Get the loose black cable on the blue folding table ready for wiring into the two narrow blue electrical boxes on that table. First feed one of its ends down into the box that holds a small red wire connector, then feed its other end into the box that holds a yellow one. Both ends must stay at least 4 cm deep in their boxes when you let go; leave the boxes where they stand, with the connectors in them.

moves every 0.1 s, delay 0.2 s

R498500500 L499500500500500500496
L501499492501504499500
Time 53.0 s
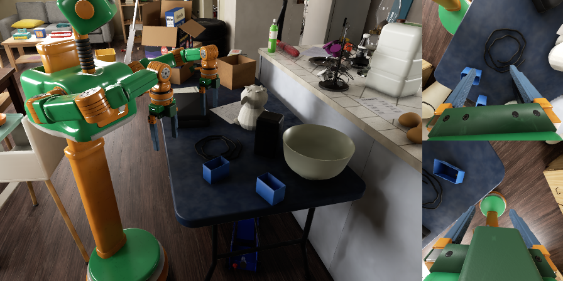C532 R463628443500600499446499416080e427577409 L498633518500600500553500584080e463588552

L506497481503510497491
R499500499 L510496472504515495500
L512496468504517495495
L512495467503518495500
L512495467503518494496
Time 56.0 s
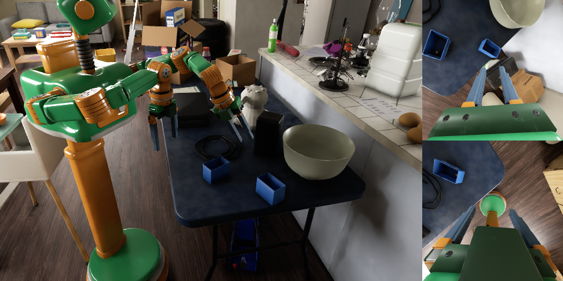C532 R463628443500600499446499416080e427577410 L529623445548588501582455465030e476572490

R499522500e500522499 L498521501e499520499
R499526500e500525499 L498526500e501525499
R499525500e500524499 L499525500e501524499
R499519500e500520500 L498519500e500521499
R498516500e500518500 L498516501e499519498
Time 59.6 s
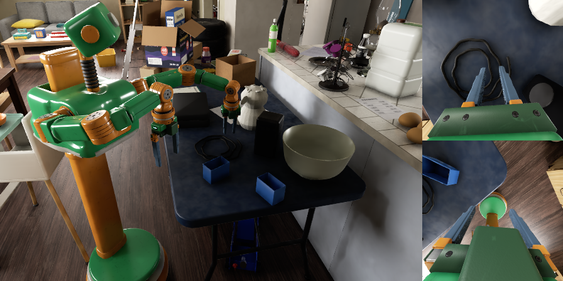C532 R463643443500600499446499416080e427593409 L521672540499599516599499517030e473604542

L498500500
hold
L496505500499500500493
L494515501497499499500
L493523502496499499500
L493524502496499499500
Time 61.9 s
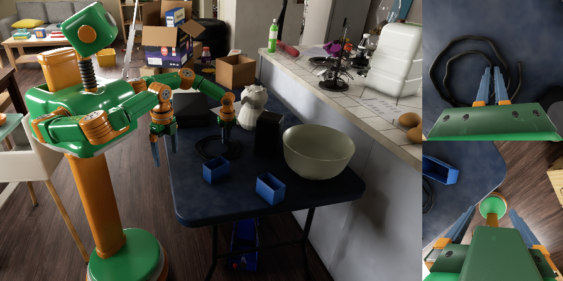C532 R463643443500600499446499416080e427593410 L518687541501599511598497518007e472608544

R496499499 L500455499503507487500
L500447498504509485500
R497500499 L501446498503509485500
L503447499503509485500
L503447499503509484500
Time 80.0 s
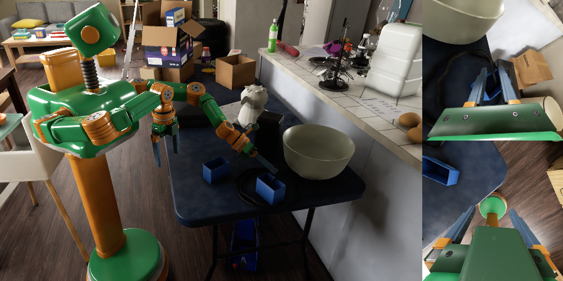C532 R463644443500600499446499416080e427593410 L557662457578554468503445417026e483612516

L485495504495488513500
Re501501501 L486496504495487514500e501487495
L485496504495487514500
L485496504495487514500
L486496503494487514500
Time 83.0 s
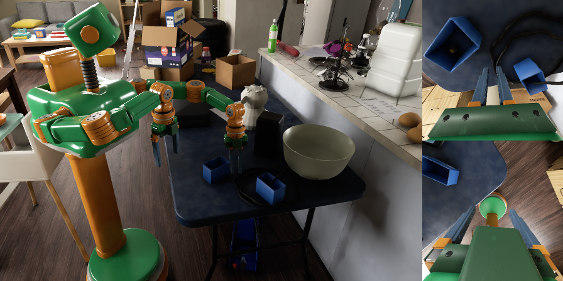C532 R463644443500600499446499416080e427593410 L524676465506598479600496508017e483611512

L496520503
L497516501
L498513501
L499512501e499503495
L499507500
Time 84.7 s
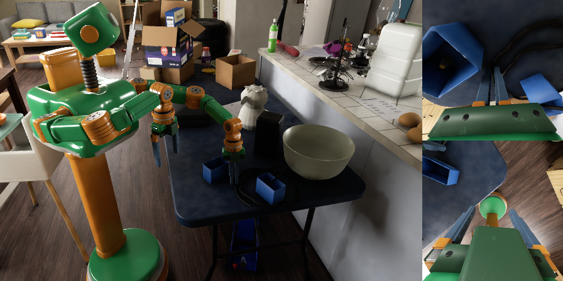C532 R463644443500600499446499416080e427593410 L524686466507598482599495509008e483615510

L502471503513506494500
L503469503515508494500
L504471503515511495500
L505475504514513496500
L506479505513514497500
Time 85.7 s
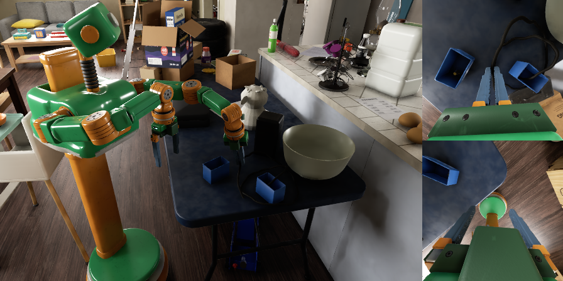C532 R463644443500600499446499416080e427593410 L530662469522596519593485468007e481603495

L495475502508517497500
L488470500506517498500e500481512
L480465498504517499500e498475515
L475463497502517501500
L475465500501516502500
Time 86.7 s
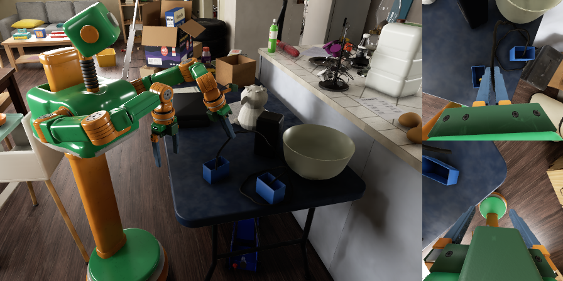C532 R463644443500600499446499416080e427593410 L518634474538591516556491418007e479587515

L500501523501509501500
L499501514501505501500
hold
R498500499 L498499501
hold
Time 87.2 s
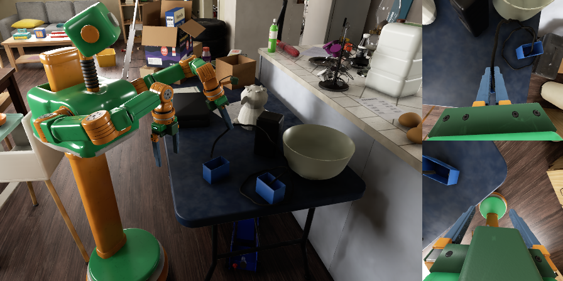C532 R463644443500600499446499416080e427593409 L519634486538592510542493410007e478589526

hold
L499503500
L499508500
L499516500500498500500
L499521500500497500500
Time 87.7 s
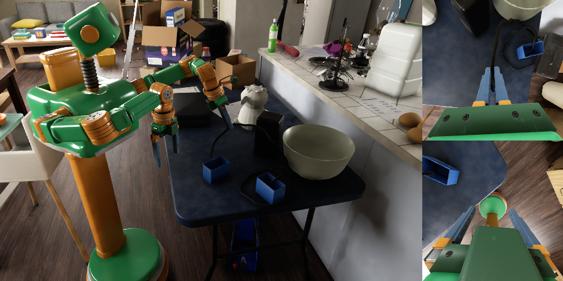C532 R463644443500600499446499416080e427593409 L519635486538592510542493410007e478590526

L498522500501494498500
L495520500503492495500
L492517500505489492500
L491514501507487491500
L491514502507486492500e505500478
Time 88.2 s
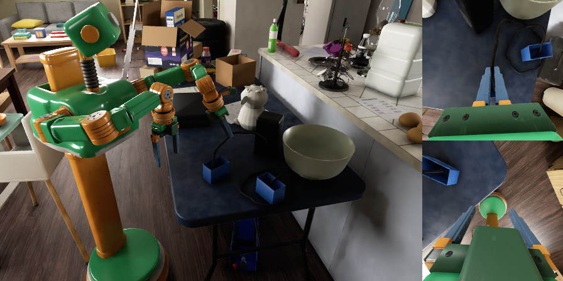C532 R463644443500600499446499416080e427593409 L518646486541590517551493414007e480593524

L491515503505487494500
L491516505501490498500
L492517506497493503500
L494516506492495508500
L497516506489495510500
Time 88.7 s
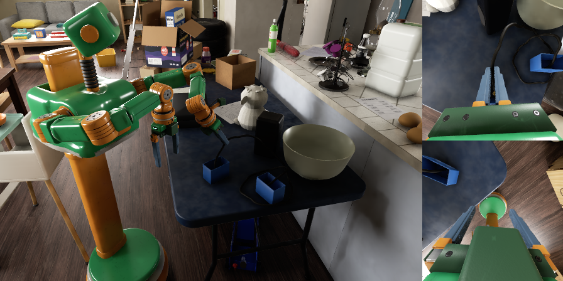C532 R463644443500600499446499416080e427593409 L514655488543584532568493427007e482595518

L498516506487495511500
L499515505486496512500
L499515505486496511500
L499513504487496510500
L499510503491497507500
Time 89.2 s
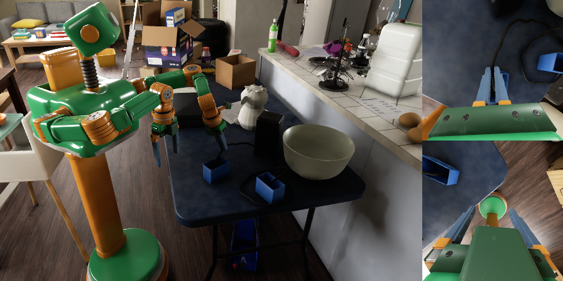C532 R463644443500600499446499416080e427593409 L514664491522597514575492434007e480600529

L500506502494498504500
L499502501497499502500
L499500500
hold
hold
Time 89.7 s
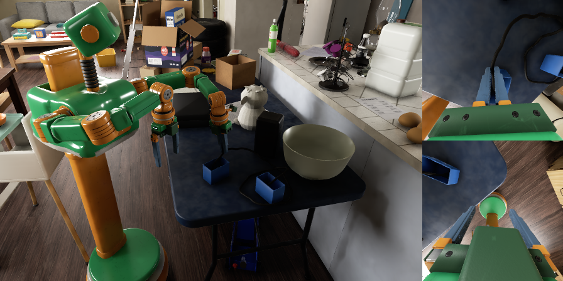C532 R463644443500600499446499416080e427593409 L514667492514599504578492438007e478602532

hold
hold
L498500500
L498500499
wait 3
L498500500500500500519
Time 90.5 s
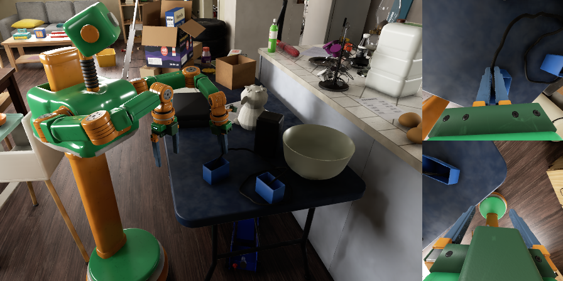C532 R463644443500600499446499416080e427593409 L514667492514599504578492438007e479602532

hold
hold
hold
L498493500
L497483499
L496474499500500500514
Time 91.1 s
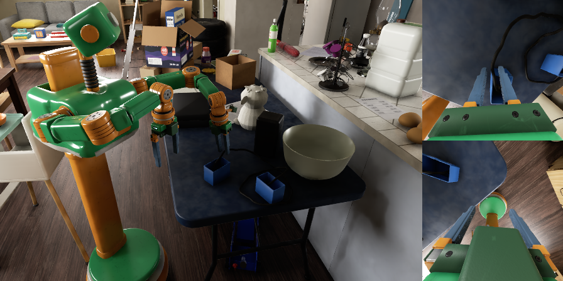C532 R463644443500600499446499416080e427593409 L514667492514599505578492438026e478602532

L496470499
L497466499500500500540
L498461500
L498462500501500500519e498484496
L498470499
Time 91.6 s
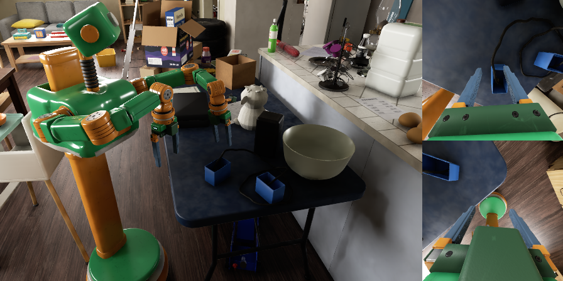C532 R463644443500600499446499416080e427593409 L513653492514599504578492438067e478597533

L498480499
hold
L499498500
hold
hold
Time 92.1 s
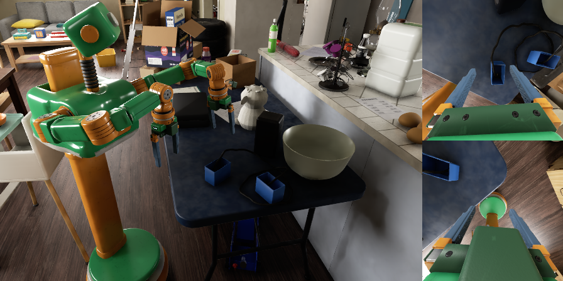C532 R463644443500600499446499416080e427593409 L512641491513599504578492438080e477593531

hold
hold
hold
hold
hold
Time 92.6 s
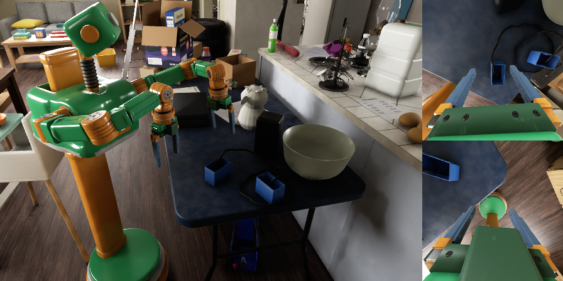C532 R463644443500600499446499416080e427593409 L512641491513599504578492438080e477593531

hold
hold
hold
hold
hold
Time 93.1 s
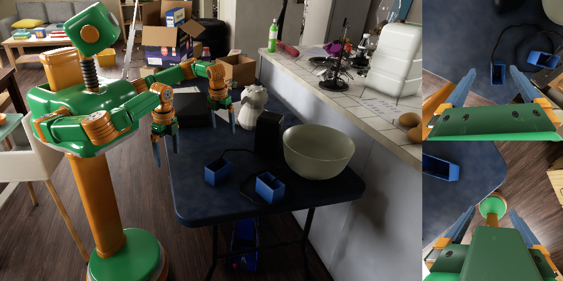C532 R463644443500600499446499416080e427593409 L512641491513599504578492438080e477593531

done
